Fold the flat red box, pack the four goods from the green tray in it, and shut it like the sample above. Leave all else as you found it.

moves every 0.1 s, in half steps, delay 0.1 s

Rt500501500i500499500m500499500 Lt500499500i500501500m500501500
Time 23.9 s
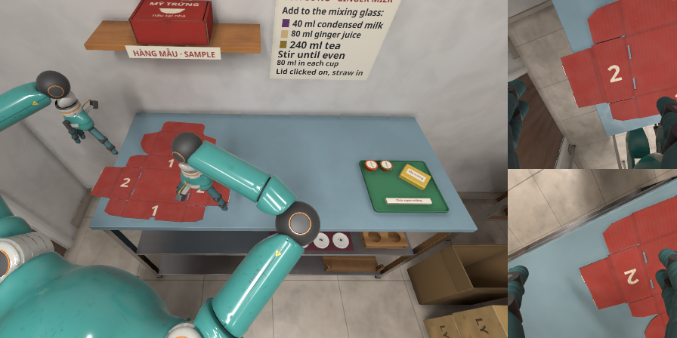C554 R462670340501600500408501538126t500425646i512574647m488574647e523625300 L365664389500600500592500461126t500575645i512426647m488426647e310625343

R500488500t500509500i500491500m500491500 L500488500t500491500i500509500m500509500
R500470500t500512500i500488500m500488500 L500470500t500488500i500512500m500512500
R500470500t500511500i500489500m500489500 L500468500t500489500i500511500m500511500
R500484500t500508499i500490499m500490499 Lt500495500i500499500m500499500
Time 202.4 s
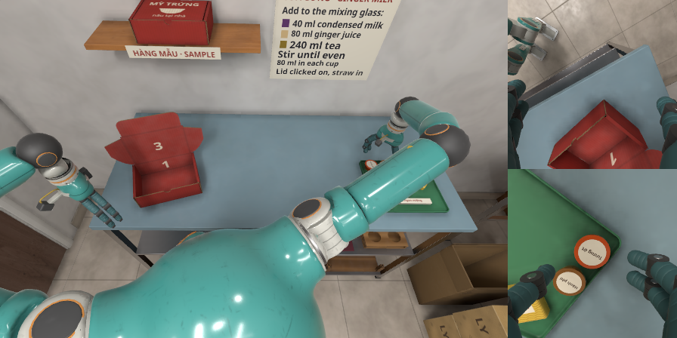C554 R622688400500600500436500577071t500455646i512542647m488543647e601601335 L391658326500600499416500555126t500575646i512426646m488426647e347607267

Rt500496500
hold
hold
Ri500501500
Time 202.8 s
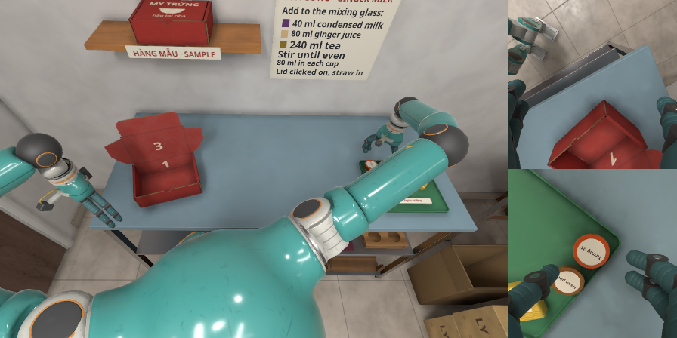C554 R622688401500600500436500577069t500457645i512543647m488542647e601601335 L391658326500600499416500555126t500575646i512426646m488426647e347607267

hold
R500498500
hold
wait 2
R501522498
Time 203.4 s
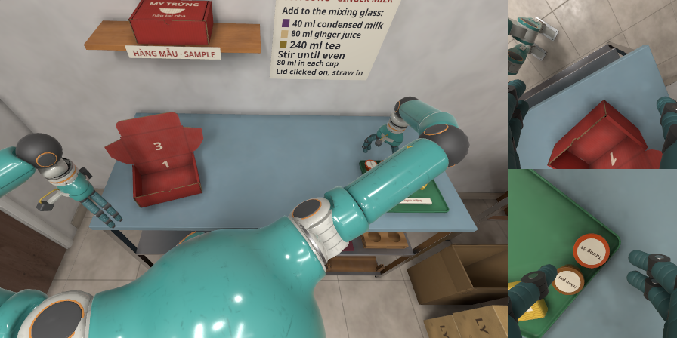C554 R622688400500600500436500577071t500455645i512544647m488543647e601601335 L391658326500600499416500555126t500575646i512426646m488426647e347607267

R501544498
R499552497
R499550497
R500538500
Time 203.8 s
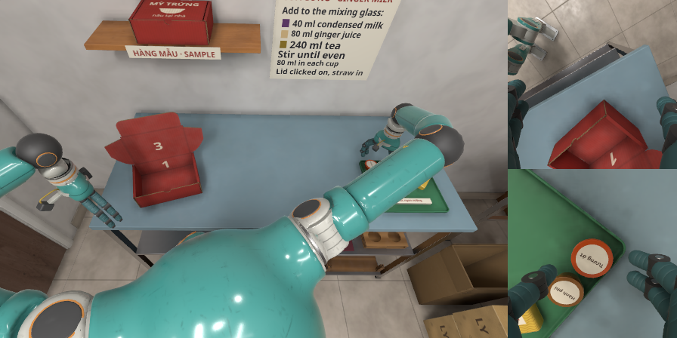C554 R622696400500600500436500577071t500455645i512544647m488543647e601604337 L391659326500600499416501555126t500575646i512426646m488426647e347607267

R500526500
R500514500
hold
R500500500
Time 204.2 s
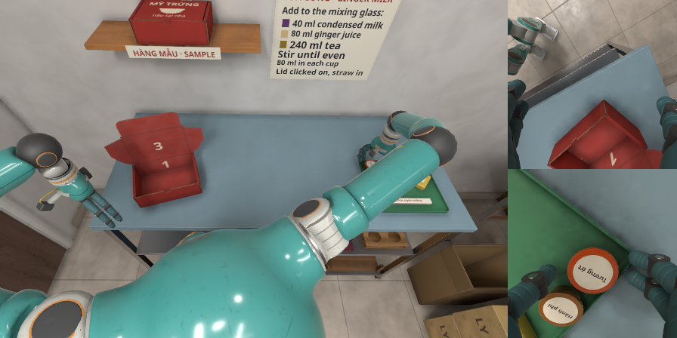C554 R622702400500600500436500577071t500455645i512544647m488543647e600606339 L391658326500600499416500555126t500575646i512426646m488426647e347607267

hold
Rt500504500i500496500m500496500
Rt500505500i500495500m500495500
Rt500505500m500495500
Rt500505500i500495500m500495500
Rt500505500i500495500m500495500
Rt500505500i500495500m500495500
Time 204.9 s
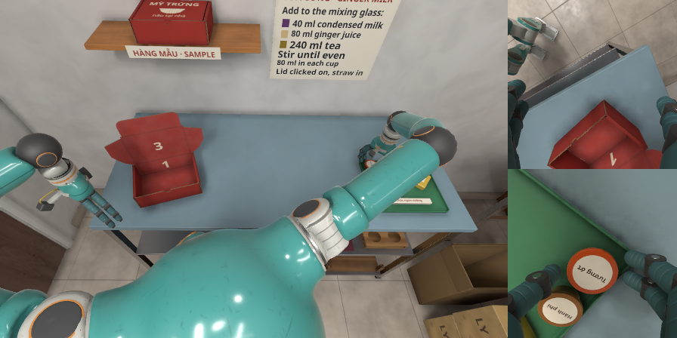C554 R622702400500600500436500577062t500460645i512540647m488539647e600606339 L391658326500600499416501555126t500575646i512426646m488426647e347607267

Rt500505500i500495500m500495500
Rt500505500i500495500m500495500
Rt500505500i500495500m500495500
Rt500505500i500495500m500495500
